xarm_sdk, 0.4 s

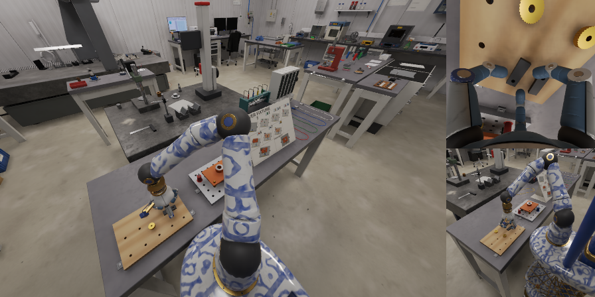R 400 101 30, -1 0 -100, 100 -7 -1, 45, tips 0 -32 134, 26 15 133, -26 15 133. Base. Camera 5 100 684, 57 -45 -68, -62 -79 0
arm.set_servo_cartesian([400.2, 101.3, 29.6, -179.7, -0.2, 86.0])
arm.set_gripper_position(270)
arm.move_thumb(0.0, -31.7, 133.6)
arm.move_index(26.1, 14.7, 132.7)
arm.move_middle(-26.3, 14.7, 132.6)
base.move(0.0, 0.0, 0.0)

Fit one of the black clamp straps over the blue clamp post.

arm.set_servo_cartesian([399.7, 100.9, 14.0, -179.8, -0.2, 86.0])
arm.set_gripper_position(278)
arm.move_thumb(0.0, -31.2, 132.2)
arm.move_index(27.0, 15.1, 133.0)
arm.move_middle(-27.1, 15.2, 132.8)
base.move(0.2, -0.2, 0.0)
